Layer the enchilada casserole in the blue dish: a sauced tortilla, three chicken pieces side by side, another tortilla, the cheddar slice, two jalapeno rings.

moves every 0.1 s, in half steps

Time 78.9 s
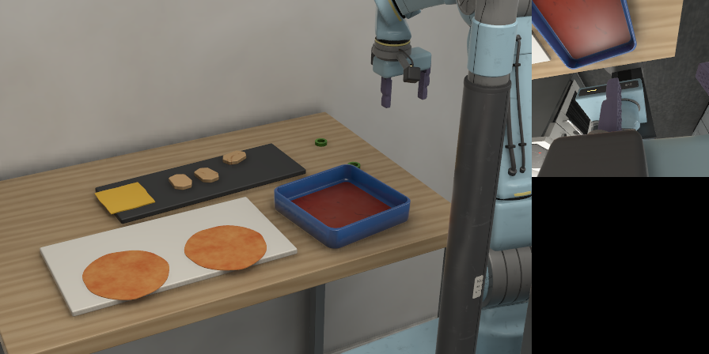C528 R554665630500600500588500547072e580590556

hold
R494504494501496498500
R485508483503490495500
R467518465507480488500
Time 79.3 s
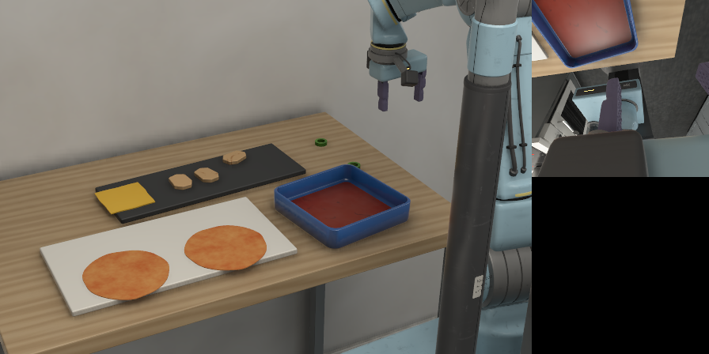C528 R553666629502600501586498550072e579589555

R448528447510468480500
R433536430512460477500
R426540423515454476500
R425540420515452479500
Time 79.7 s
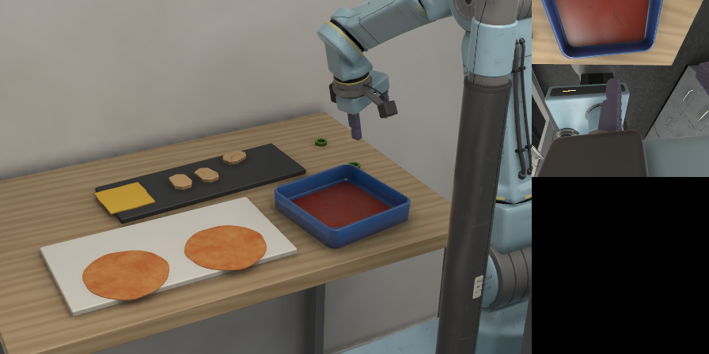C528 R537675612517597516563477574072e576588548

R423542419517452480500
R423542419519452484500
R422542421522452488500
R426540423526454493500
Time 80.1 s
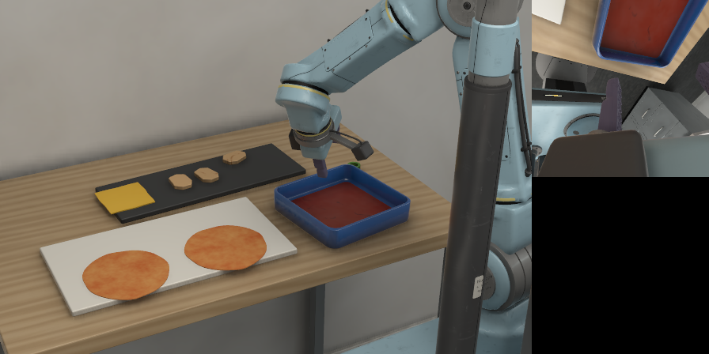C528 R520684594518591537530459586072e571589545

R429538425530456497500
R431538426535456501500
R430538431538458503500
R437542439537462502500
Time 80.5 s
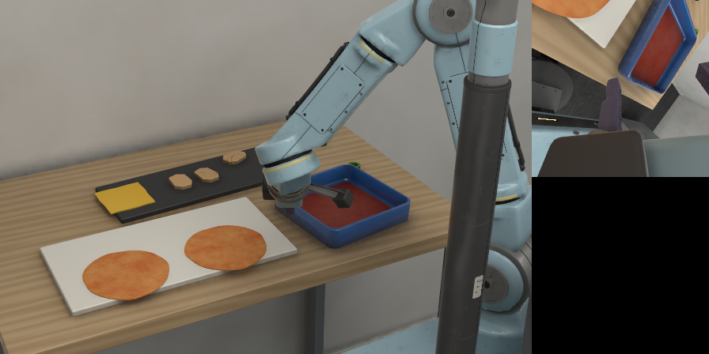C528 R505692578501577563503437577072e561591544

R446548447532468501500
R461550461523476500500
R481544481512488500500
R496530495504496500500
